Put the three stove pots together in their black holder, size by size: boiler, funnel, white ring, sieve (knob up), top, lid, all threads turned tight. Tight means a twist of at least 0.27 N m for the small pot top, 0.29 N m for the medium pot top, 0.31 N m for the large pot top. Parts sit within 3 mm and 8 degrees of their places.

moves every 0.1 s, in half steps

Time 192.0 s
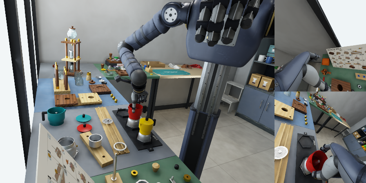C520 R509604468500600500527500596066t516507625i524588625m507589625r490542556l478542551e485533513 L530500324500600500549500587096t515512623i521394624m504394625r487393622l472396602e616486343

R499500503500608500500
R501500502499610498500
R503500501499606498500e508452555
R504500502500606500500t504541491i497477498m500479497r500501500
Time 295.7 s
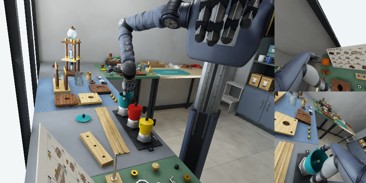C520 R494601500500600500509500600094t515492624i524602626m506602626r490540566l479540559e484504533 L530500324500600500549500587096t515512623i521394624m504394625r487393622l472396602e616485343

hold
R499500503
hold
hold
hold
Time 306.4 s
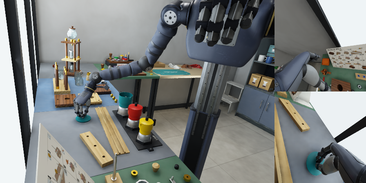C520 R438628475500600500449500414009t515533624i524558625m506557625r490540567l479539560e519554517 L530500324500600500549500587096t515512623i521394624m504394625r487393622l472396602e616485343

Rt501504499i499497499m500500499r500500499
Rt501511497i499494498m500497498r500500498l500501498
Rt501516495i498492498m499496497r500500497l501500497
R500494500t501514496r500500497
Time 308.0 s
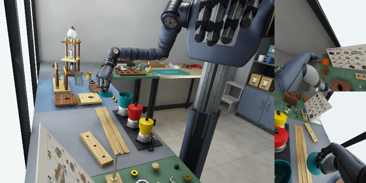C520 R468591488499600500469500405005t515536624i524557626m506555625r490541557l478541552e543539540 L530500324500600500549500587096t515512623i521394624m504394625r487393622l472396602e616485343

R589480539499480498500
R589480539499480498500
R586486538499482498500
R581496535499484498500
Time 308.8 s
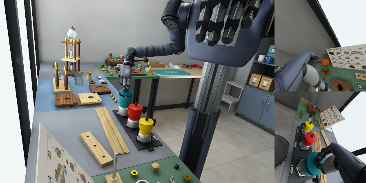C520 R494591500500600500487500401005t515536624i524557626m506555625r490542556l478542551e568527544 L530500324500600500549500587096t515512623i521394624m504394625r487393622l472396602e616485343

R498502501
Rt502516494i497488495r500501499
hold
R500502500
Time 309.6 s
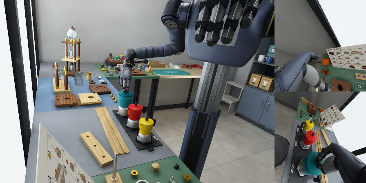C520 R494593500500600500487500401005t514536624i523557625m506555625r490543556l478542551e568528544 L530500324500600500549500587096t515512623i521394624m504394625r487393622l472396602e616485343

R502510499
R500510500
R500508500
R500506500m500495497
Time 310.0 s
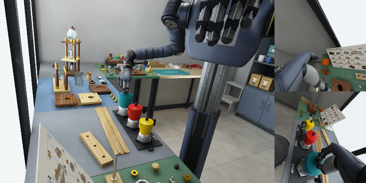C520 R494595500500600500487500401005t514535624i523556625m506554624r490543556l478542551e567529543 L530500324500600500549500587096t515512623i521394624m504394625r487393622l472396602e616485343

hold
R500500500
hold
hold
hold
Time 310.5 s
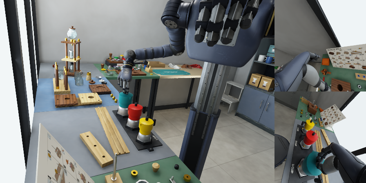C520 R494595500500600500487500401005t514535624i523556625m506555624r490543556l478542551e567529543 L530500324500600500549500587096t515512623i521394624m504394625r487393622l472396602e616486343

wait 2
Rt501513496i499492497m500496499
R501500502t500504499i500498499m500499500
Rt500499500i500501500m500501500
Rt500498500i499502500m500502500
R500500500t500497500i499503500m500504500
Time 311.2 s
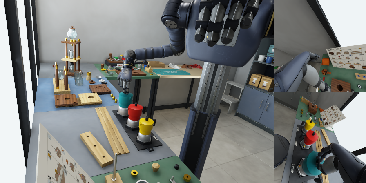C520 R494595500500600500487500401008t514534624i523558625m506556625r490543556l478542551e568528543 L530500324500600500549500587096t515512623i521394624m504394625r487393622l472396602e616485343

Rt500496500i500505500m500506500r500500501
Rt501488500i500515500m500516500r500499502l500499501
Rt501482500i500520500m500520500r500498506l501498505
Ri500515500r500499504l500498504
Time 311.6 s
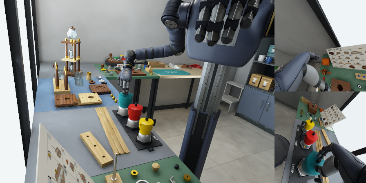C520 R494595500500600500487500401033t515523624i523572626m506571625r490541558l478541552e568529543 L530500324500600500549500587096t515512623i521394624m504394625r487393622l472396602e616485343

Rr500499507l501498504
Rt500497500l500499505
Rr500499505
Rr500500502
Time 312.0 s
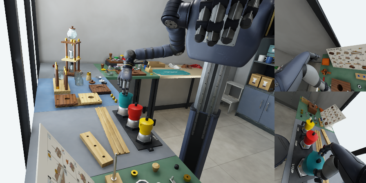C520 R494595500500600500487500401050t515514624i523579625m506579625r490540564l478539558e567529543 L530500324500600500549500587096t515512623i521394624m504394625r487393622l472396602e616485343

R500498500r500500501
hold
hold
R500492500
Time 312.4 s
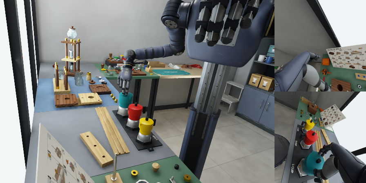C520 R494595500500600500487500401050t515514624i523579625m506579625r490540566l478539559e567528543 L530500324500600500549500587096t515512623i521394624m504394625r487393622l472396602e616485343

R500470500
R497446502e501484509
R484426506e499504498
R471418510e486530486
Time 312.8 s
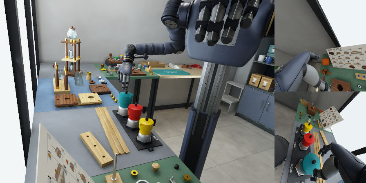C520 R493584501500600500487500401050t515514624i523579625m506579625r490540566l478539559e568527544 L530500324500600500549500587096t515512623i521394624m504394625r487393622l472396602e616485343

R457424515e466542485
R450436519e448526499
R453452517e449516503
R466466513e460516498
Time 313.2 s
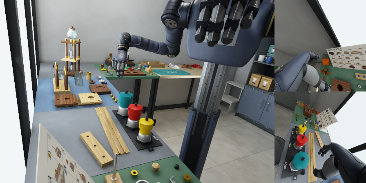C520 R483570504500600500487500401050t515514624i523579625m506579625r490540566l478539559e558533543 L530500324500600500549500587096t515512623i521394624m504394625r487393622l472396602e616485343

R483482507e478514496
hold
hold
hold
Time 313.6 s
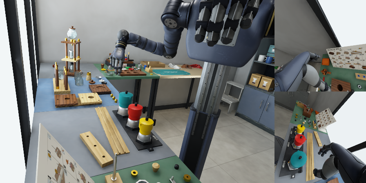C520 R481567505500600500487500401050t515514624i523579625m506579625r490540566l478539559e556535542 L530500324500600500549500587096t515512623i521394624m504394625r487393622l472396602e616485343

hold
hold
R501502502
R501502502
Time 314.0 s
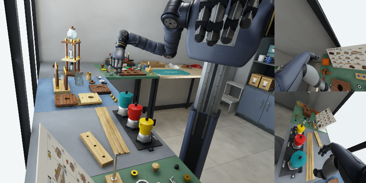C520 R481568505500600500487500401050t515514624i523579625m506579625r490540566l478539559e556535542 L530500324500600500549500587096t515512623i521394624m504394625r487393622l472396602e616485343

hold
hold
hold
hold
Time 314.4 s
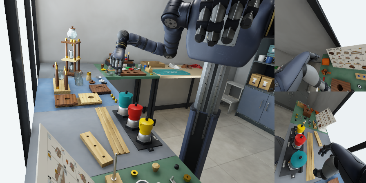C520 R481568505500600500487500401050t515514624i523579625m506579625r490540566l478539559e556535542 L530500324500600500549500587096t515512623i521394624m504394625r487393622l472396602e616485343

hold
hold
hold
hold
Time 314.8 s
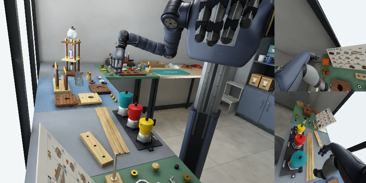C520 R481568505500600500487500401050t515514624i523579625m506579625r490540566l478539559e556535542 L530500324500600500549500587096t515512623i521394624m504394625r487393622l472396602e616485343

done
